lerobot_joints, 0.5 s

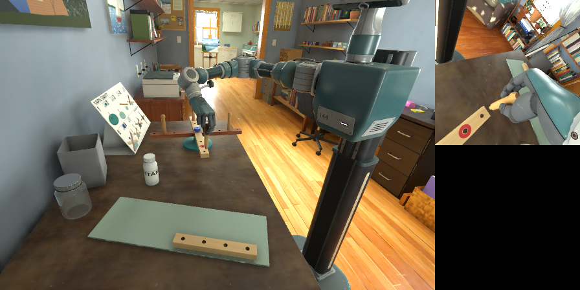R joints 90 79 -95 98 130 -83 -90, 415 -305 965, 0 6 -100, -25 97 6, 10, tips 16 34 124, 23 58 125, 7 61 125, -10 43 56, -22 42 51. Torso joints 685. Base. Camera 712 452 1318, -37 -81 -46, -91 40 3
{"j1.pos": 90.1, "j2.pos": 78.7, "j3.pos": -95.1, "j4.pos": 97.7, "j5.pos": 129.6, "j6.pos": -82.6, "j7.pos": -90.4, "grip.pos": 10, "thumb_x.pos": 15.5, "thumb_y.pos": 34.4, "thumb_z.pos": 123.8, "index_x.pos": 23.2, "index_y.pos": 57.9, "index_z.pos": 124.6, "middle_x.pos": 6.6, "middle_y.pos": 60.7, "middle_z.pos": 125.1, "ring_x.pos": -9.7, "ring_y.pos": 42.8, "ring_z.pos": 55.9, "little_x.pos": -21.9, "little_y.pos": 41.9, "little_z.pos": 50.7, "t1.pos": 685.4, "forward.pos": 0.0, "left.pos": 0.0, "turn_left.pos": 0.0}

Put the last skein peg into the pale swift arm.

{"j1.pos": 89.2, "j2.pos": 81.6, "j3.pos": -96.2, "j4.pos": 89.1, "j5.pos": 129.5, "j6.pos": -88.7, "j7.pos": -100.4, "grip.pos": 0, "thumb_x.pos": 15.0, "thumb_y.pos": 43.3, "thumb_z.pos": 121.1, "index_x.pos": 23.0, "index_y.pos": 54.7, "index_z.pos": 123.4, "middle_x.pos": 6.1, "middle_y.pos": 53.4, "middle_z.pos": 122.0, "ring_x.pos": -9.9, "ring_y.pos": 42.2, "ring_z.pos": 56.2, "little_x.pos": -21.4, "little_y.pos": 41.6, "little_z.pos": 51.0, "t1.pos": 685.9, "forward.pos": 0.0, "left.pos": 0.0, "turn_left.pos": 0.0}
